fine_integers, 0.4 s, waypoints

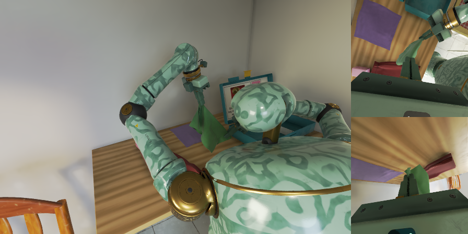R 515 -38 117, 25 62 -75, -94 34 -4, 2. L 526 84 300, 14 -30 -94, -92 -40 -1, 2. Base. Camera -150 305 544, 91 -14 -40, -18 -98 -8
51519,-3761,11721,-14433,20122,5008,238,52551,8374,30015,24564,-16051,4206,214,0,0,0

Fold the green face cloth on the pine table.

53448,-5086,12401,-16280,20239,4285,0,53229,9902,28554,24389,-16455,4055,0,4,-10,0
